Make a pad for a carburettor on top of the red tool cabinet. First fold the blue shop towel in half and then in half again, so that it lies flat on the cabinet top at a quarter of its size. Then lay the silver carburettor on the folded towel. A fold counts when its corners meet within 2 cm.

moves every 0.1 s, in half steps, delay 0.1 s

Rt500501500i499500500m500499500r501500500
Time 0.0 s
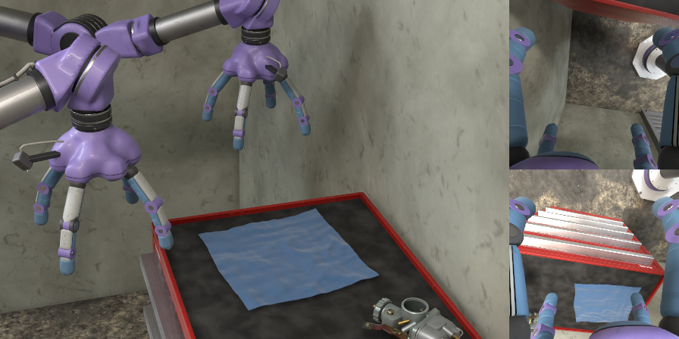C528 R441686534500600500532500595195t500390679i609500679m500609679r391500679 L503698660500600500468500405196t500610679i610500679m500390679r390500679

R502500500t500503501i496500501m500496501r504500501
R506502501502502498500t500511504i483500505m500483505r517500505
R511504504504504497500t500504501i493500502m500493502r507500502
R513506505505504497500t500512503i481500504m500481504r519500504
R516508507505504497500t500498499i502500499m500502499r498500499
R518510509507504496500t500508501i488500501m500488501r512500501
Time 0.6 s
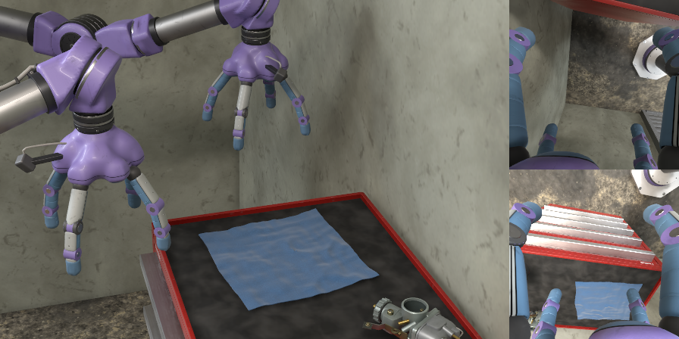C528 R443687534502600502534497594178t500399681i597500682m500597682r403500682 L503698660500600500468500405196t500610679i610500679m500390679r390500679

R520510510507506495500t500497498i505500498m500505498r495500498
R522512510507506495500t500495497i511500496m500511496r489500496
R525514511507506495500i514500496
R529514511507506495500
R531514512509508492500
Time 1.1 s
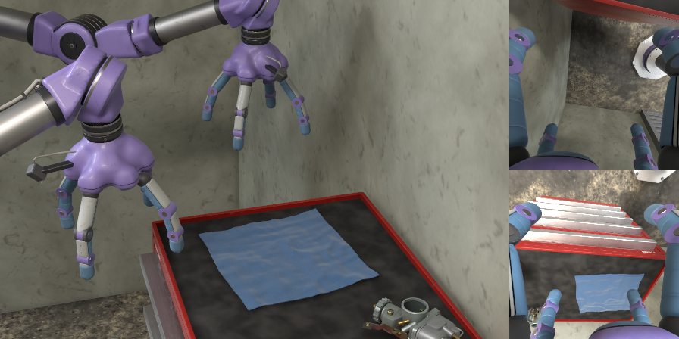C528 R449690537506599509538490592185t500397679i601500680m500601680r399500680 L503698660500600500468500405196t500610679i610500679m500390679r390500679

R531516514509508492500
R533516514507508493500
R536516517507508495500
R536518517507508495500
R538518517507508495500
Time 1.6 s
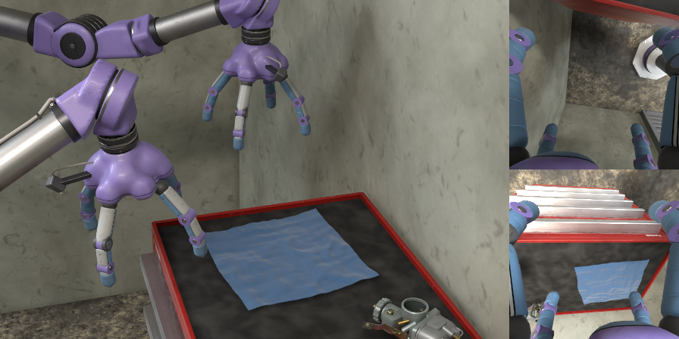C528 R457694541513598515544481588190t500395679i604500679m500605679r395500679 L503698660500600500468500405196t500610679i610500679m500390679r390500679

R540520516507508495500
R541518520507510495500
R541518520507510495500
R543518520505510495500
R543520520505510495500
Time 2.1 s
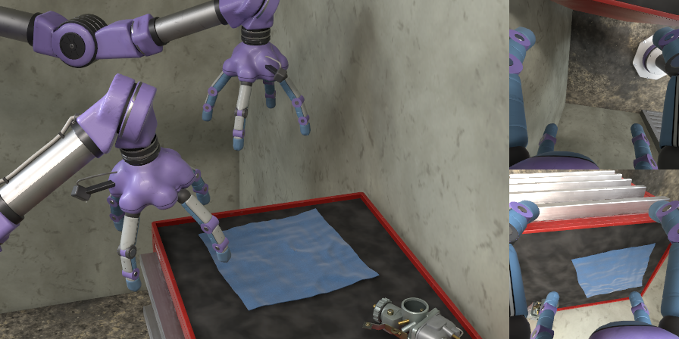C528 R468699545518596521550473582190t500395679i604500679m500605679r395500679 L503698660500600500468500405196t500610679i610500679m500390679r390500679

R543518520505510497500
R543518522504512497500
R545518522504512497500
R546520524504512499500
R545518522502512500500
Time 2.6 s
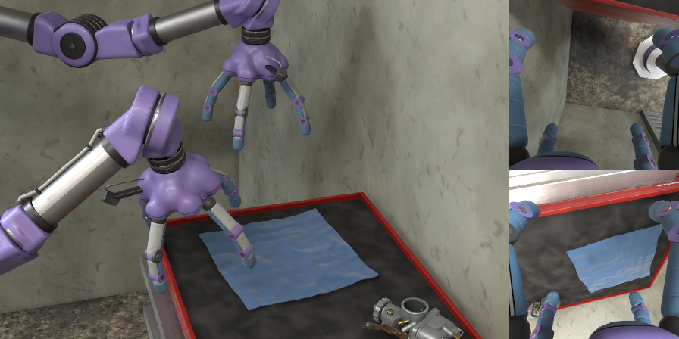C528 R481704551523594523557467575190t500395679i604500679m500605679r395500679 L503698660500600500468500405196t500610679i610500679m500390679r390500679

R546518524502512500500
R544516524500512500500
R544518524500512502500
R542518524501512504500
R542516524499512504500
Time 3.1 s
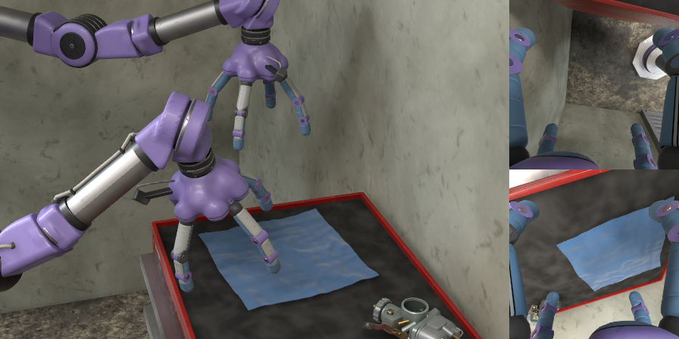C528 R492709557523595523566467568190t500395679i604500679m500605679r395500679 L503698660500600500468500405196t500610679i610500679m500390679r390500679

R540514525499512504500
R538514527497512505500
R538514525497514505500
R536512525497514507500
R534512526497512507500
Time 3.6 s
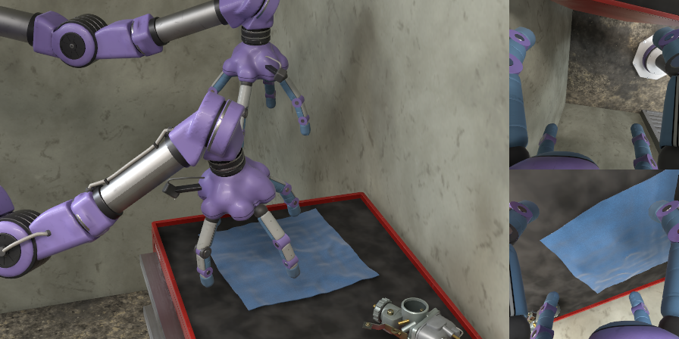C528 R502712563521596520574471561190t500395679i604500679m500605679r395500679 L503698660500600500468500405196t500610679i610500679m500390679r390500679

R532510526495512507500
R530510527493512507500
R526510525494512509500
R523510524494512509500
R523508524493510507500
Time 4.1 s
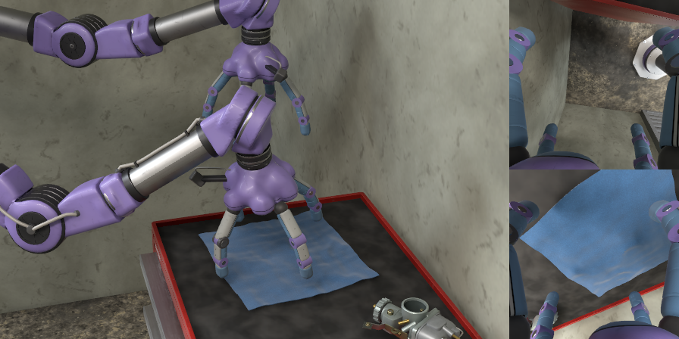C528 R510716569515598514582480554190t500395679i604500679m500605679r395500679 L503698660500600500468500405196t500610679i610500679m500390679r390500679

R521506524493510507500
R519506523493510507500
R516506521493510507500
R514504520493510507500
R512504520495510507500
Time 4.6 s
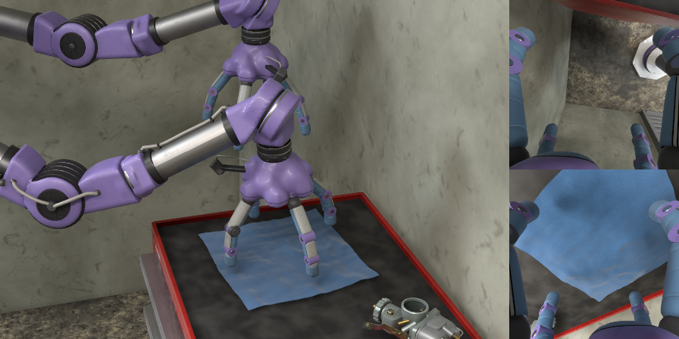C528 R515717575508599508588490546190t500395679i604500679m500605679r395500679 L503698660500600500468500405196t500610679i610500679m500390679r390500679

R510502518495508505500
R507502517493508505500
R504502511
hold
R500500500500500500500
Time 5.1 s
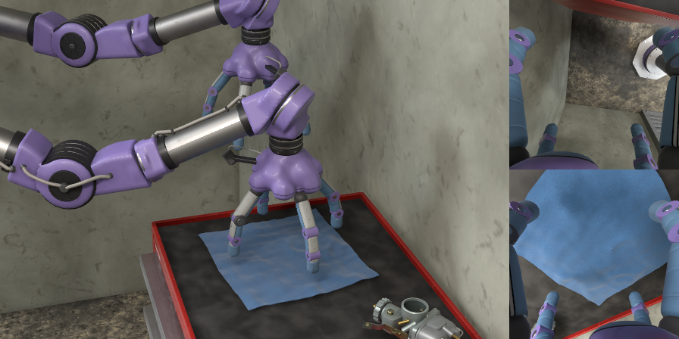C528 R517718579502600502592497540190t500395679i604500679m500605679r395500679 L503698660500600500468500405196t500610679i610500679m500390679r390500679

R500500500
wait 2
R503502504498502502500
R504502509496504503500
R504502511496504503500
R504500507498504502500
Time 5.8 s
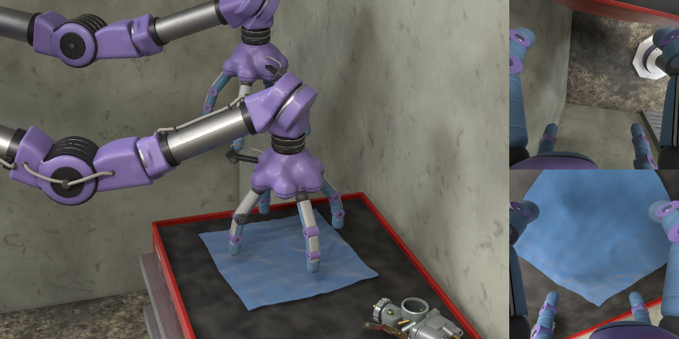C528 R517719581501600501592499539190t500395679i604500679m500605679r395500679 L503698660500600500468500405196t500610679i610500679m500390679r390500679

hold
R500500500
hold
hold
R500502500
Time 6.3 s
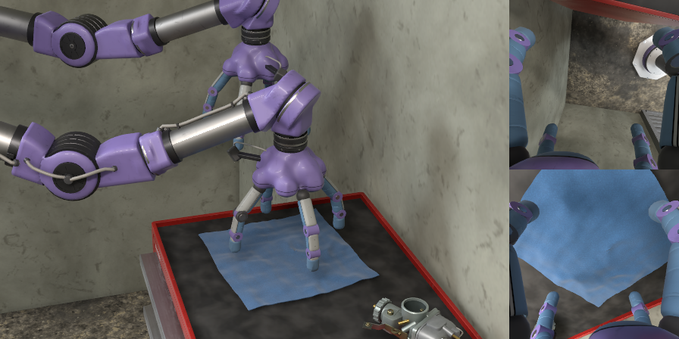C528 R518719581500600501593500537190t500395679i604500679m500605679r395500679 L503698660500600500468500405196t500610679i610500679m500390679r390500679

R499510504
R497518507
R496526509
R498528509
R497528507
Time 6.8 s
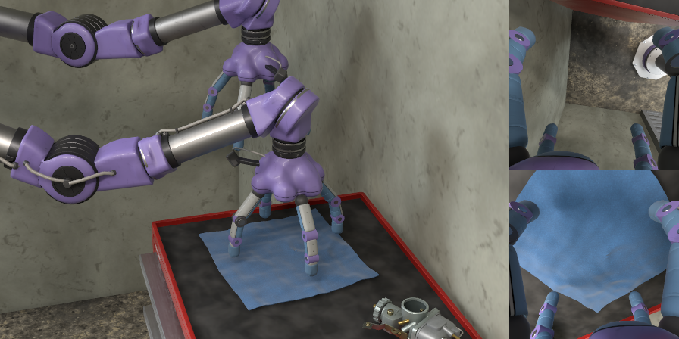C528 R517723582500600501593500537190t500395679i604500679m500605679r395500679 L503698660500600500468500405196t500610679i610500679m500390679r390500679

R498526502
R500518500
R500512500
R500510500
R500510500
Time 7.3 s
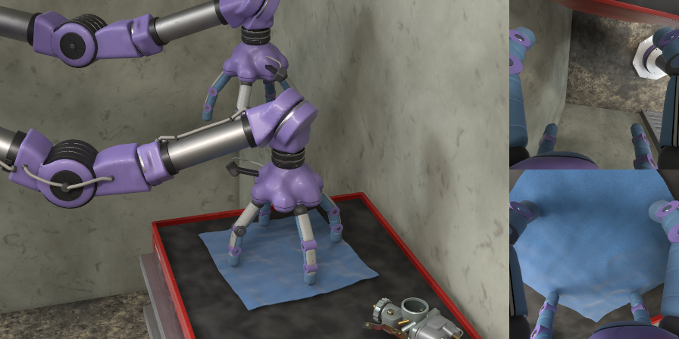C528 R517728583500600501593500537190t500395679i604500679m500605679r395500679 L503698660500600500468500405196t500610679i610500679m500390679r390500679

hold
R500504500
hold
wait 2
R500502500
R500504500
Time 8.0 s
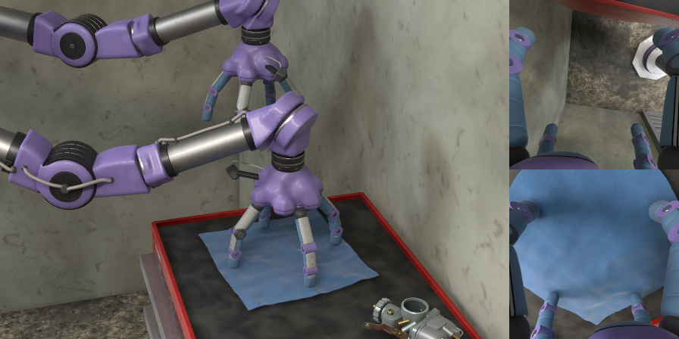C528 R517729583500600501593500537190t500395679i604500679m500605679r395500679 L503698660500600500468500405196t500610679i610500679m500390679r390500679

R500504500
hold
hold
R500504500
R500506500
hold
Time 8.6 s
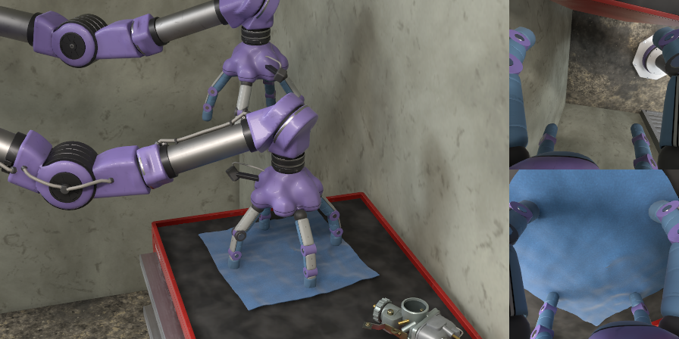C528 R517730583500600500593500537190t500395679i605500679m500605679r395500679 L503698660500600500468500405196t500610679i610500679m500390679r390500679

hold
hold
R500502500
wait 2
R501502506500504500500
R503502514500508500500
R504502522500510500500
R505502525500512500500
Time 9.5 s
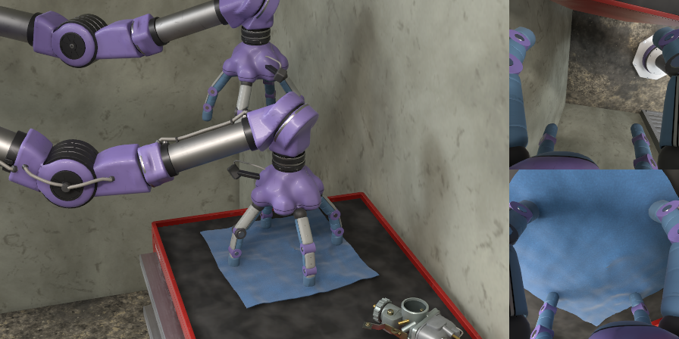C528 R517730585500600500594500534190t500395679i605500679m500605679r395500679 L503698660500600500468500405196t500610679i610500679m500390679r390500679

R506502527500512500500
R506502527500512500500
R505502524500510500500
R505502517500508500500r501500501
R502502512i501501500
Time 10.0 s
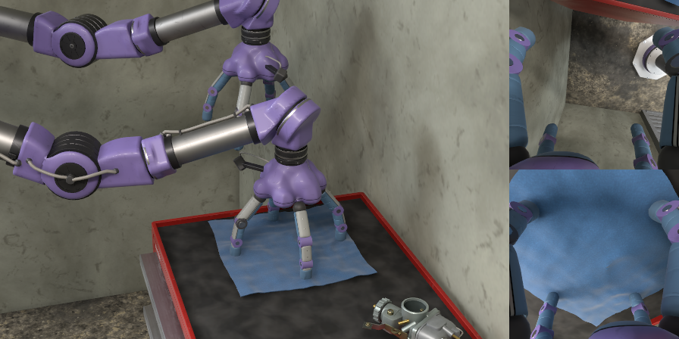C528 R519730591500600500597500525190t500395679i605500679m500605679r395500679 L503698660500600500468500405196t500610679i610500679m500390679r390500679

R501502506500502500500
hold
R500502500
Rr501500500
R500492500
R500474498
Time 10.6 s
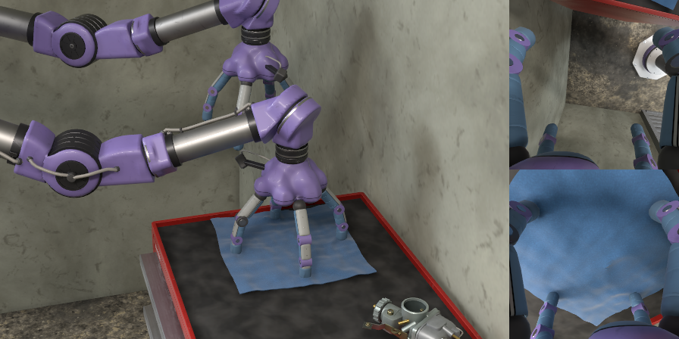C528 R519730592500600500597500523190t500395679i605500679m500605679r395500679 L503698660500600500468500405196t500610679i610500679m500390679r390500679

R502456491
R505448483i500499500
R505450475r499500500
R506458470
R505470476
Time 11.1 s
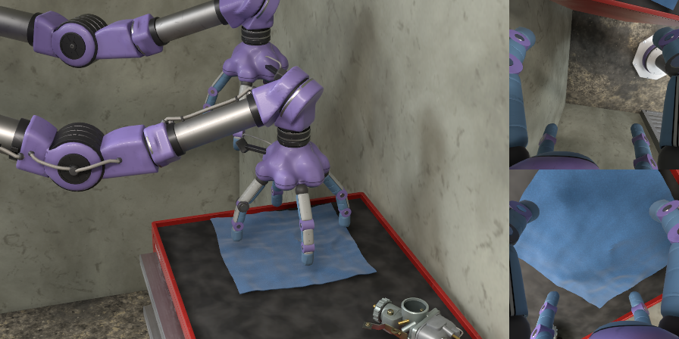C528 R520719588500600500597500523190t500395679i605500679m500605679r395500679 L503698660500600500468500405196t500610679i610500679m500390679r390500679

hold
hold
R500500500
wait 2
Rt500499500i506500498m500501500r494500498
Rt500497500i515500494m500502500r480500492
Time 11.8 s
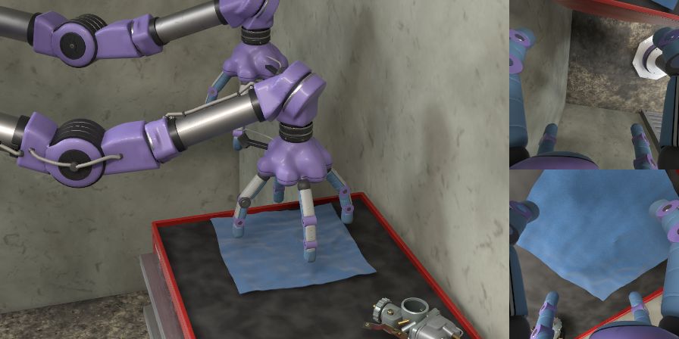C528 R520716586500600500597500523190t500395679i605500679m500605679r395500679 L503698660500600500468500405196t500610679i610500679m500390679r390500679

Rt500496500i529500487m500504500r473500488
Rt500496500i531500484m500504500r473500486
Ri525500485r480500488
Ri514500490
Rr491500493
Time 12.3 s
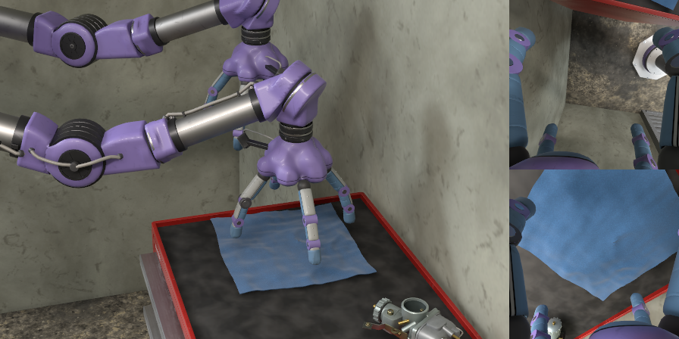C528 R520716586500600500597500523195t500390679i642500661m500610679r361500663 L503698660500600500468500405196t500610679i610500679m500390679r390500679

hold
hold
Li506500498r494500498
Li516500493r484500493
Li526500486r474500486
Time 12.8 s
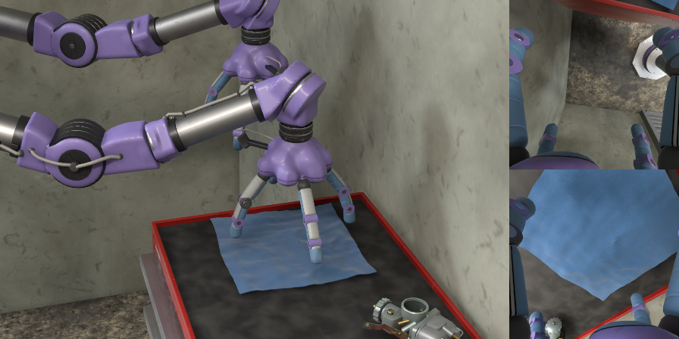C528 R520716586500600500597500523195t500390679i646500658m500610679r355500658 L503698660500600500468500405196t500610679i613500678m500390679r387500678

Li528500483r472500483
Li519500487r481500487
Li512500491r488500491
hold
hold
